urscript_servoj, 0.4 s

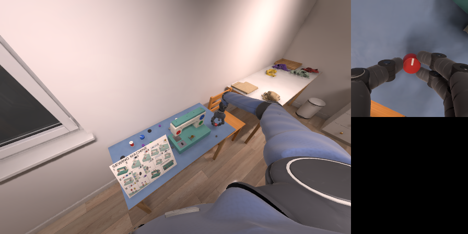R joints 56 52 -75 45 -66 -6 33, 770 -738 789, -1 0 -100, 69 72 0, 20, tips 0 -21 176, 15 21 178, -15 22 178. Torso joints 927. Base. Head -20 45. Camera 134 -38 1745, 66 -24 -71, -34 -94 0
servoj([0.9708, 0.8989, -1.3083, 0.7841, -1.1604, -0.1010, 0.5836])
rq_move(222)
set_thumb([0.000, -0.021, 0.176])
set_index([0.015, 0.021, 0.178])
set_middle([-0.015, 0.022, 0.178])
set_torso([0.927])
set_base([0.000, 0.000, 0.0000])
set_head([-0.3494, 0.7844])

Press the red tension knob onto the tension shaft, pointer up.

servoj([0.9582, 0.9514, -1.2689, 0.8834, -1.1706, -0.1177, 0.6713])
rq_move(246)
set_thumb([0.000, -0.005, 0.169])
set_index([0.015, 0.007, 0.173])
set_middle([-0.015, 0.010, 0.174])
set_base([0.000, 0.000, 0.0001])
